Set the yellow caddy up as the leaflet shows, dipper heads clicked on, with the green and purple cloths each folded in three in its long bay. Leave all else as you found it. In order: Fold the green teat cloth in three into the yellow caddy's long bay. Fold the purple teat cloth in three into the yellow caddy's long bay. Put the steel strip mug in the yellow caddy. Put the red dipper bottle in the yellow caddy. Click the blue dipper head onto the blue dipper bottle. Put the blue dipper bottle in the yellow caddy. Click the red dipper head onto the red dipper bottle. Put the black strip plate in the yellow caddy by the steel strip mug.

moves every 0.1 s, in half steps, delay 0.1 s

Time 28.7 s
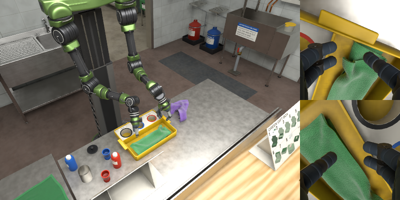C541 R470783490500600500472500596037t500472645i512527646m488527646e389724546 L519783524500600500581500442037t500528645i512473646m488474646e463725609

R519498575500416498500 L522498537
R512500557500436498500
R506500534500462498500
hold
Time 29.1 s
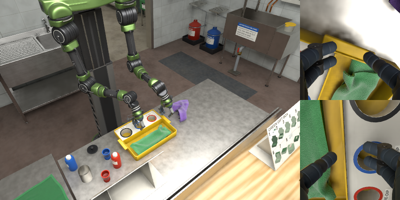C541 R473783502500600499431500573037t500473645i512527646m488527646e382726551 L523783530500600500581500442037t500528645i512473646m488474646e462726614

hold
hold
hold
B500501501
B502508510
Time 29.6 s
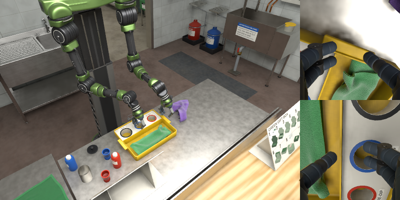C541 R473783503501600500428501569037t500473645i512527646m488527646e381726552 L523783531500600500581500442037t500528645i512473646m488474646e462726614

B504520525
B507533542
B509543554
B510550562
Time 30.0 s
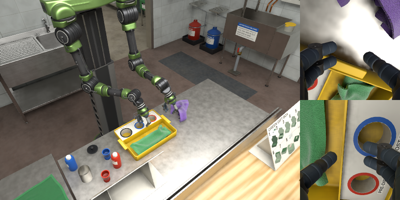C541 R486783511501600500423501564037t500473645i512527646m488527646e393726554 L533782542501600501585500448037t500528645i512473646m488474646e469726622

B509552564
B509548561
B507540552
B505529538
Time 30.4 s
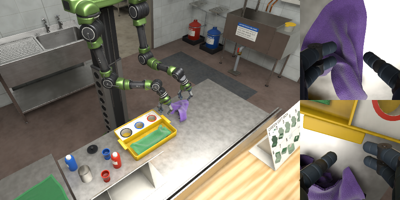C541 R525783542500600500413500549037t500473645i512527646m488527646e422726565 L565784581499600500594501465037t500528645i512473646m488474646e484726646

B503515520
hold
hold
hold
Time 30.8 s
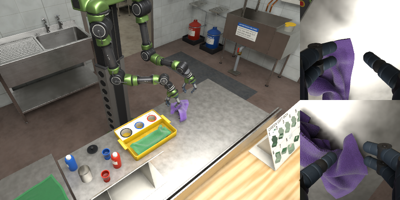C541 R535783556500600499409501542037t500473645i512527646m488527646e432726570 L573783598500600500596500472037t500528645i512473646m488474646e488726656

hold
hold
hold
R500498504
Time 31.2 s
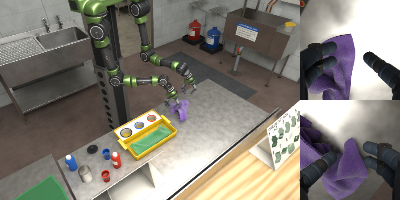C541 R535783554501600500409501542037t500473645i512527646m488527646e432726570 L572783596500600500596500472037t500528645i512473646m488474646e488726655

hold
hold
R498502502502516500500t500495500i500505500m500504500 L491512491t500505500i500495500m500495500
R501504510502536502500t500494500m500505500 L485530487502500502500m500494500
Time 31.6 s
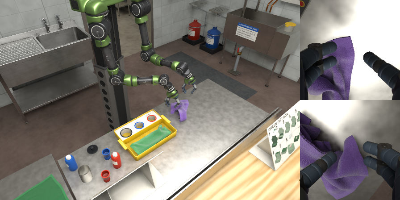C541 R535783555501600500409501542037t500473645i512527646m488527646e432726570 L573783597500600500596500472037t500528645i512473646m488474646e488726656

R505508520504560504500 L477552479502502506500
R508514527504578504500t500498500i500502500 L472568474501502508500m500498500
R510524529504586504500 L475574476
R508538527504584504500 L481570483
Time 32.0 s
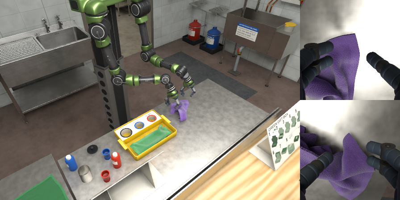C541 R536785557499600502425498566047t500467645i512531647m488532647e437725571 L570790593497600501596503471047t500532645i512469646m488468646e489726654

R505562518502560502500 L489558491500500502500
R501580508 L492546496
R498582504500512500500 L496528500
R496568502
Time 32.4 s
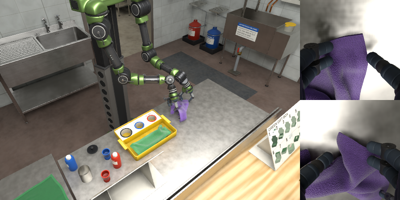C541 R537794561498600504456495590047t500467645i512532647m488532647e445723572 L567801591495600502596505471047t500533645i512468646m488468646e491725652

R498540502
hold
hold
hold
